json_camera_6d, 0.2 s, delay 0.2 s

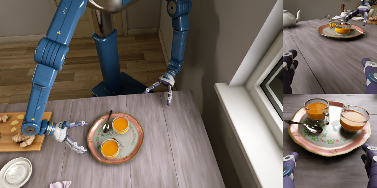R -278 207 899, 77 34 54, 13 75 -65, 126, tips 0 -75 146, 12 74 147, -12 74 147. L 89 17 1042, -51 82 -26, -84 -39 39, 126, tips 0 75 145, 12 -74 147, -12 -74 147. Camera 880, 0 -61 -79
{"right": {"position": [-0.278, 0.207, 0.899], "rotation": [0.630, -0.570, -0.528, 0.129, 0.747, -0.652], "gripper": 0.126, "thumb": [0.000, -0.075, 0.146], "index": [0.012, 0.074, 0.147], "middle": [-0.012, 0.074, 0.147]}, "left": {"position": [0.089, 0.017, 1.042], "rotation": [-0.217, -0.412, -0.885, -0.835, -0.391, 0.386], "gripper": 0.126, "thumb": [0.000, 0.075, 0.145], "index": [0.012, -0.074, 0.147], "middle": [-0.012, -0.074, 0.147]}}

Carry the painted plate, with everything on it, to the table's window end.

{"right": {"position": [-0.273, 0.212, 0.907], "rotation": [0.636, -0.561, -0.529, 0.128, 0.753, -0.645], "gripper": 0.126, "thumb": [0.000, -0.075, 0.146], "index": [0.012, 0.074, 0.147], "middle": [-0.012, 0.074, 0.147]}, "left": {"position": [0.089, 0.017, 1.042], "rotation": [-0.216, -0.412, -0.885, -0.836, -0.391, 0.386], "gripper": 0.126, "thumb": [0.000, 0.075, 0.145], "index": [0.012, -0.074, 0.147], "middle": [-0.012, -0.074, 0.147]}}
